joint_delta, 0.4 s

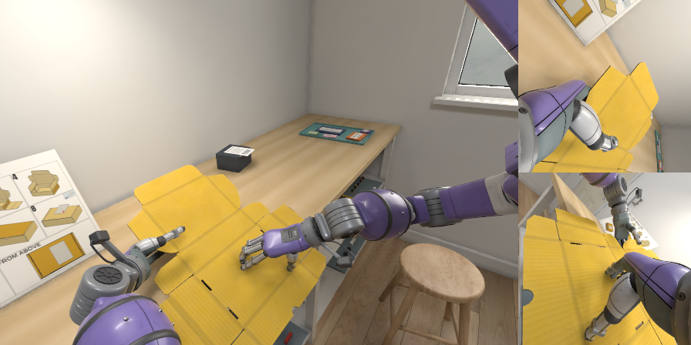R joints 67 37 -56 119 17 -56 19, 530 -31 15, 43 0 -90, 64 71 30, 96, tips 15 -13 123, 21 105 124, 4 106 125, -13 107 122. L joints 84 24 -33 53 98 -55 52, 711 93 112, 2 -100 -5, -82 -4 57, 53, tips 15 -13 124, 21 -81 125, 4 -81 125, -12 -81 122. Torso joints 356. Base. Camera 231 350 516, 56 -69 -45, -79 -62 -4

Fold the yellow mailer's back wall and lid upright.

R612470490391764411453500t502505501i500500500m501497501r500500500 L492485528460527472309499t500501500i500500500m500500500r500500500 B500500500
